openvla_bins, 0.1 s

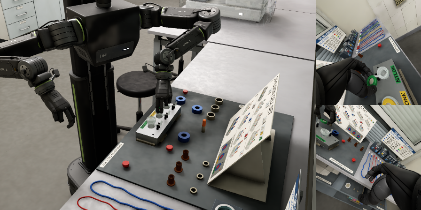R -317 56 1053, -2 84 54, 82 32 -47, 42, tips 13 12 105, 20 66 105, 5 67 105, -8 33 55, -18 33 50. L 7 14 1242, -2 84 54, 2 -54 84, 23, tips 13 -20 104, 20 -57 105, 5 -56 105, -8 -35 47, -18 -35 43. Base. Camera 1602, 3 -84 -54

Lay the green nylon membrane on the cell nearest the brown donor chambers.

128 128 128 128 128 128 133 128 128 128 128 128 128 128 128 128 128 128 128 128 128 128 126 130 127 128 128 128 27 128 128 128 128 128 128 128 128 128 128 128 128 128 128 128 128 128 128
